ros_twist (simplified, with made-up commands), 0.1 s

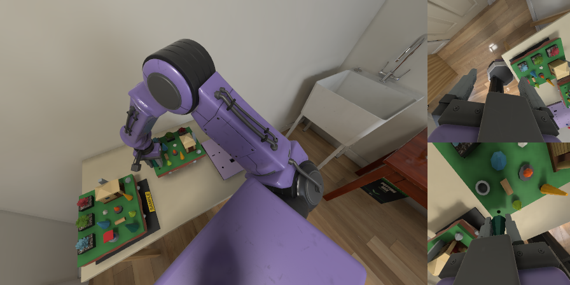R 509 -92 143, 0 0 -100, -63 -78 0, 30. L 400 390 341, 0 0 -100, 50 -87 0, 94. Base. Head -45 53. Camera 102 -52 719, 42 -43 -80, -71 -70 0

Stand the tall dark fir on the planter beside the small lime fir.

right_twist: {linear: {x: 0.003, y: 0.006, z: -0.053}, angular: {x: 0.00, y: 0.00, z: 0.00}}
right_gripper: {position: 0.020}
left_twist: {linear: {x: 0.000, y: 0.000, z: 0.000}, angular: {x: 0.00, y: 0.00, z: 0.00}}
left_gripper: {position: 0.094}
cmd_vel: {linear: {x: 0.000, y: 0.000}, angular: {z: 0.00}}
head: {pan: 0.00, tilt: 0.00}
